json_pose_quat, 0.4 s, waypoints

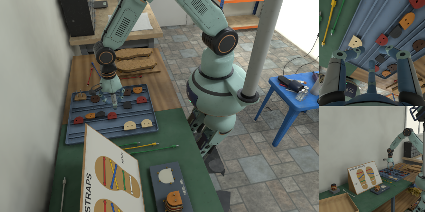R 480 51 130, 0 1 -100, 7 -100 -1, 39, tips 0 -27 147, 24 14 147, -24 14 147. Base. Camera 460 800 797, -18 -70 -69, -97 24 0
{"arm": {"position": [0.480, 0.051, 0.130], "rotation": [0.004, -0.999, -0.037, 0.000], "gripper": 0.039, "thumb": [0.000, -0.027, 0.147], "index": [0.024, 0.014, 0.147], "middle": [-0.024, 0.014, 0.147]}, "base": [0.000, 0.000, 0.000]}

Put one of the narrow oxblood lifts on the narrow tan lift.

{"arm": {"position": [0.499, 0.013, 0.082], "rotation": [0.003, -1.000, 0.029, -0.002], "thumb": [0.000, -0.028, 0.147], "index": [0.024, 0.013, 0.147]}}
